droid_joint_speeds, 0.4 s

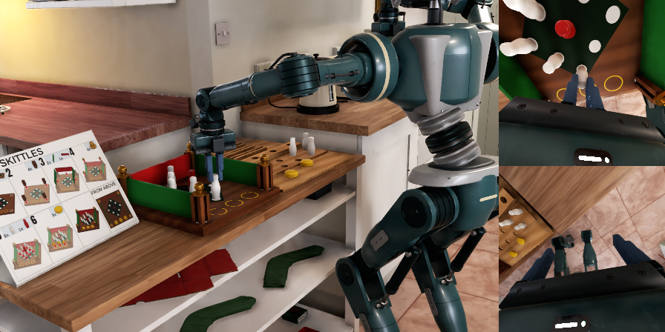R joints 120 41 -93 108 -63 98 -111, 389 -150 1048, 0 0 -100, 0 -100 0, 110. L joints 79 120 -95 106 -89 75 -19, 188 601 820, 0 0 -100, -7 -100 0, 15. Torso joints 308. Base. Camera -1144 1167 1295, 85 -43 -30, -46 -89 -4

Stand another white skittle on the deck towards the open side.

[0.00, 0.00, 0.00, 0.00, 0.00, 0.00, 0.00, 0.00, 0.02, 0.00, -0.02, 0.00, -0.01, 0.00, 0.00, 0.91, -0.001, 0.000, 0.000, 0.000]
